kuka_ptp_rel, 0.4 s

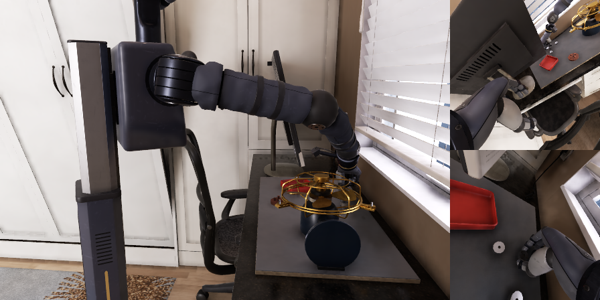R joints 79 22 -112 54 107 -25 -15, 716 -123 28, 0 0 -100, 77 64 0, 8, tips 15 30 124, 16 64 125, 7 44 67, -9 40 59, -21 40 54. L joints 91 98 -72 134 97 -66 8, 410 322 325, 0 0 -100, -87 49 0, 56, tips 15 -11 125, 24 -82 125, 6 -82 125, -10 -40 66, -22 -39 59. Torso joints 711. Base. Camera -117 -932 454, 41 89 -23, 91 -42 -2

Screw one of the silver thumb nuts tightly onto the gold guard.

R: PTP_REL {A1 0.32, A2 0.21, A3 -0.09, A4 0.45, A5 -0.19, A6 -0.09, A7 0.36}
R: GRIP(0.0)
R: SET_middle({middle_x 0.1, middle_y 0.1, middle_z -3.3})
R: SET_ring({ring_x -0.9, ring_y 1.1, ring_z -2.0})
R: SET_little({little_x -0.5, little_y 1.2, little_z -2.3})
L: GRIP(56.4)
